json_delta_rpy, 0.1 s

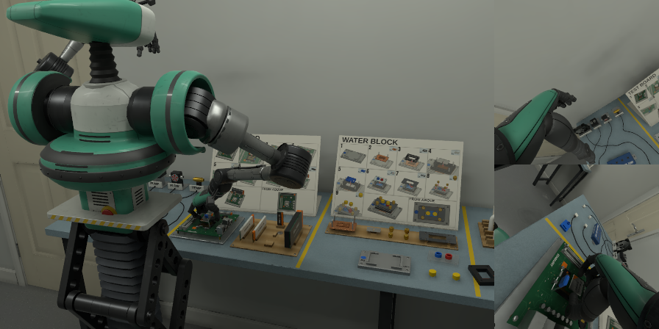R 374 -51 37, 27 0 -96, 3 100 1, 21, tips 17 21 107, 17 71 108, 6 45 64, -10 42 58, -22 41 52. L 532 199 600, 0 0 -100, -100 0 0, 96, tips 15 12 123, 21 -106 124, 4 -106 125, -13 -107 122, -28 -104 102. Base. Camera -898 -684 735, 88 33 -33, 33 -94 -5

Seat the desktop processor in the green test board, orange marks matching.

{"right": {"position": {"x": -0.8, "y": 0.6, "z": -3.4}, "grip": 0.07}}
